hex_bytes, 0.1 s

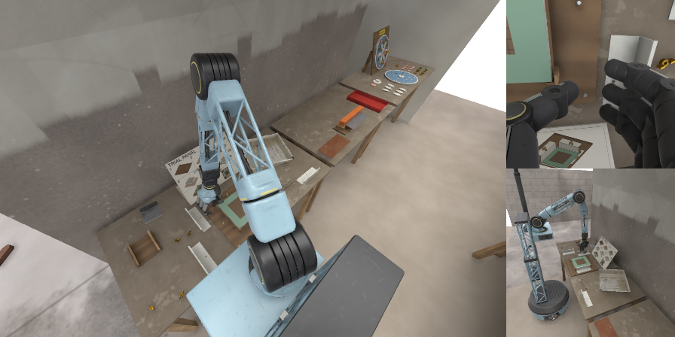R -240 973 539, -13 99 -11, -72 -17 -67, 26, tips 0 -25 176, 30 24 178, 0 24 178, -30 23 178. Base. Head -43 50. Camera 1082, 0 77 64, 100 0 0

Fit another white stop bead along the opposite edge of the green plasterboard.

7AD8FE82383A80680CD38800800800800800800800800800800800800800800800800800
